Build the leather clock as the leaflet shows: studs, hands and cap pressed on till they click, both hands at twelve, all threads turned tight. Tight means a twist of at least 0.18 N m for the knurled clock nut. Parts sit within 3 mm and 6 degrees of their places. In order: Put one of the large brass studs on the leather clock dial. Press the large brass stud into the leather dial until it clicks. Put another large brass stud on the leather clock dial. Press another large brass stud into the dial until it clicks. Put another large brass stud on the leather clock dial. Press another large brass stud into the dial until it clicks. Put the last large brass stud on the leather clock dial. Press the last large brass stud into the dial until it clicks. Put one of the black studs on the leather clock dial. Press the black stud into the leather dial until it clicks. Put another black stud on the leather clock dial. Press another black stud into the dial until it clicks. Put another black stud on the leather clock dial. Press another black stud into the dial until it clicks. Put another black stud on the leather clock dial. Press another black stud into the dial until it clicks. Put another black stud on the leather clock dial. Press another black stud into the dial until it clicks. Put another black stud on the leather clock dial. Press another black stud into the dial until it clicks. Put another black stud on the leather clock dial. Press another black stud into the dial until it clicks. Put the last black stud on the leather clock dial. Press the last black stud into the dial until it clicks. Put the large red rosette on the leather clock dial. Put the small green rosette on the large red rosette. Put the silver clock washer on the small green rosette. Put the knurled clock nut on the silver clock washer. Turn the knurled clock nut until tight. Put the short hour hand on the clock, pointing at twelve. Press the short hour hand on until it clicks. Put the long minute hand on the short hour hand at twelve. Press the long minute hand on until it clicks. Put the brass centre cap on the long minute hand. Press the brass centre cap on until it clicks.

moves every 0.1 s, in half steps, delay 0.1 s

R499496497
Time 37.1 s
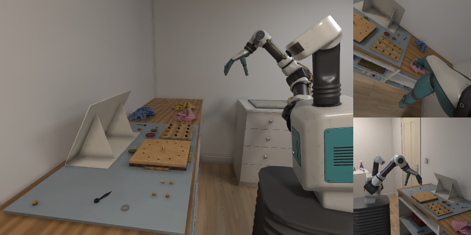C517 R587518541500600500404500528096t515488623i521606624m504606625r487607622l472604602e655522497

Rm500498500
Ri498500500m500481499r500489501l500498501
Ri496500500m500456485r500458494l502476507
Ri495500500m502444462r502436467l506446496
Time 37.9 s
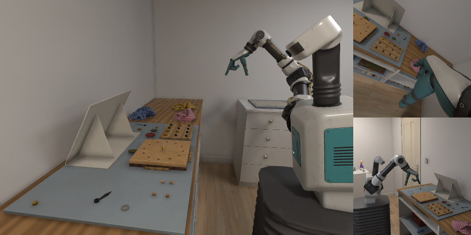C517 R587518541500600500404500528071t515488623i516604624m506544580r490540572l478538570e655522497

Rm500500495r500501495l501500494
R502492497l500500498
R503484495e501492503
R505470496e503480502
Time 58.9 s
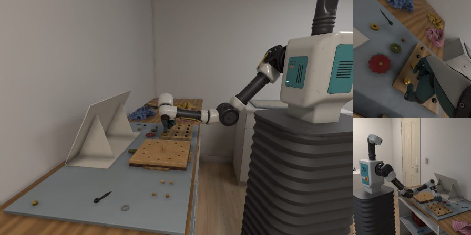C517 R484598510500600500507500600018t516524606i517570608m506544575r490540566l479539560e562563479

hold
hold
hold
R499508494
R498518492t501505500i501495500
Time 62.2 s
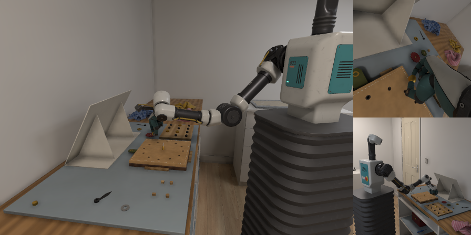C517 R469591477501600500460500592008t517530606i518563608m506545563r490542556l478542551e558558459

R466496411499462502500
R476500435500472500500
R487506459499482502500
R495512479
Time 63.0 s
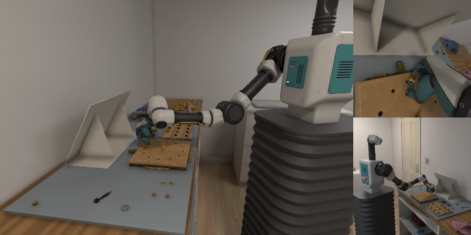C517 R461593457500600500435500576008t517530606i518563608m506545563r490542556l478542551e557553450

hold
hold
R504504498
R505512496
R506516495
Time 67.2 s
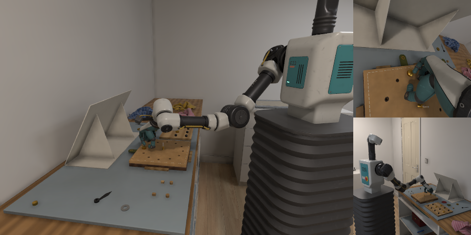C517 R466595453500600500435500576019t517524607i516573613m506544574r490540566l479539559e562557448

R555490600i501496495
R561496614
R562496619
R563498620
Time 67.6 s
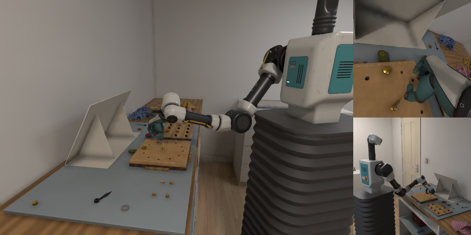C517 R475592471499600499435500576018t517523607i517571608m506544574r490540566l479539559e569566458

R563498620
R562496619
R563496620
R562496619
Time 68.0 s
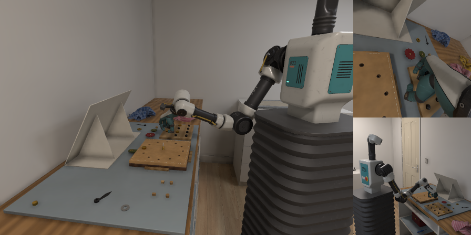C517 R487592495500600499435500576018t517524607i517570608m506544574r490540566l479539559e579574478

R560500611
R551504595
R537516566
R519528532
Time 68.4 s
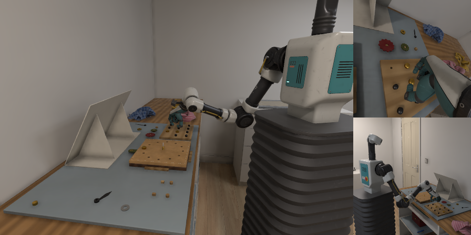C517 R499593517500600500434500576018t517524607i517570608m506544574r490540566l479539559e591572505

R507532507
R499524497
R499512497
hold
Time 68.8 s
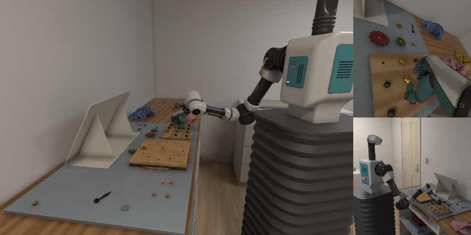C517 R501598522500600500435500576018t517524607i517570608m506544574r490540566l479539559e595572510

hold
R501498498
hold
hold
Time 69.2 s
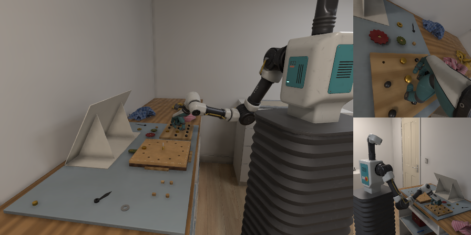C517 R501599522500600500435500576018t517524607i517570608m506544574r490540566l479539559e596572510

hold
R499498497
R498498499
hold
hold
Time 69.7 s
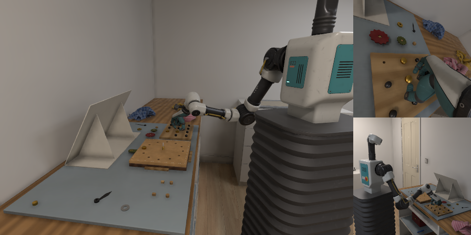C517 R501599522500600500435500576018t517524607i517570608m506544574r490540566l479539559e595572510

hold
R499508497
R497518498t501503500i501495500
R497522498
R498518499t500503500i500495500
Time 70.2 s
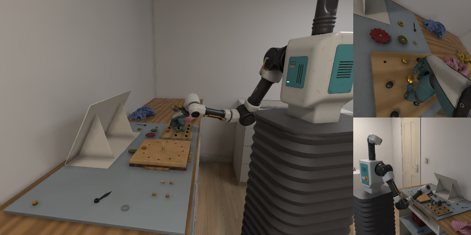C517 R500602522500600500435500576016t517525607i517568608m506544574r490540566l479539559e595572509

R499510497t500503500i500495500
Ri501495500
Rt500503500i501495500
Rt500503500i500497500
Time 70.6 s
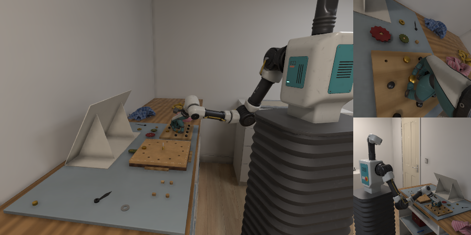C517 R500604522500600500435500576010t517528607i518563608m506543574r490540566l479539559e596573508

Rt500500499i500498499
Rt500502498i500496498m500500498r500500498l500501498
Rt500504497i501494497m500500497r500500497l501500497
Rm500500497
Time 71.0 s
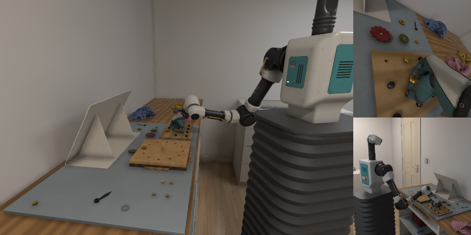C517 R500604522500600500435500576009t517529606i518562608m506543573r490540565l479539558e596573508

Rt500506498i501493497m500500497r500500497l501501497
Rm500500497r500500497l501501498
Rm500500497l500500498
R501496498m500500497r500500497l500500498
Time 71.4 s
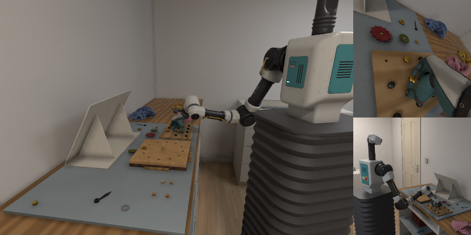C517 R500604522500600500435500576008t517530607i518562608m506544570r490540561l479540555e596573508

R501490498
R501484498m500500497r500501497l500501498
R501478498
R499468497m500500497r500501498l500501498
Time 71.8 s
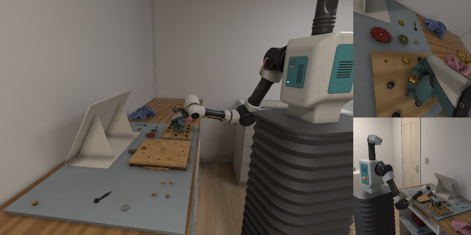C517 R500603522500600500435500576008t517530607i518562608m506544566r490541558l478540553e595573508

R499452494500498500500
R494446474500490500500
R482450437500480500500m500501499r500501499l500501499
R473464402500470500500
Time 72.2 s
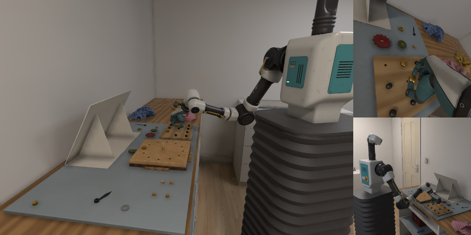C517 R500596520500600500433500574008t517530607i518562608m506544564r490541557l478541551e593571509

R467478381502462501500
R466488375502458501500
R467494374500458500500
R469496382500462500500
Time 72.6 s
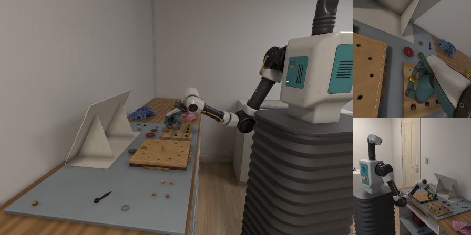C517 R493591496500600500415500553008t517530607i518562608m506545563r490542556l478542551e587576490

R472496399500468500500
R478500425500476500500
R489506452499484502500
R496512473499490502500
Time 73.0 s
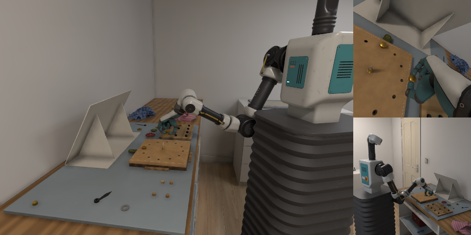C517 R487591478500600500406500535008t517530607i518562608m506545563r490542556l478542551e583575472

R500512490
R502508497
hold
hold
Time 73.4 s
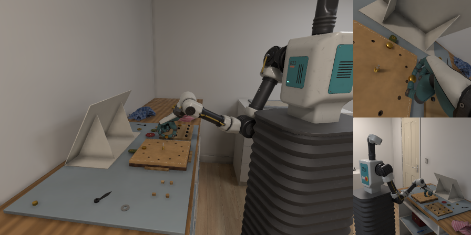C517 R487594476500600500405500532008t517530607i518562608m506545563r490542556l478542551e584576470

R501496498
hold
R501498498
R501508498
R502518497
R504522498
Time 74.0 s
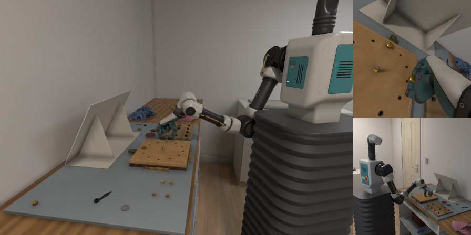C517 R487594476499600500405500532008t517530607i518562608m506545563r490542556l478542551e584576470

R504516498
R503510499
hold
R501498498
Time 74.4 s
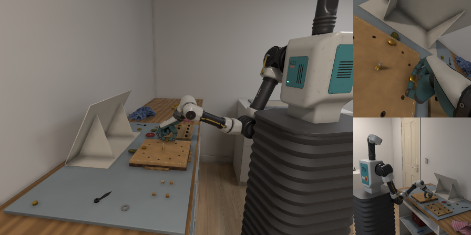C517 R487598476500600500405500532008t517530607i518562608m506545563r490542556l478542551e586576470

hold
hold
hold
R501500498t500504498i501494497r500501500
R501504498t500501499i500498499
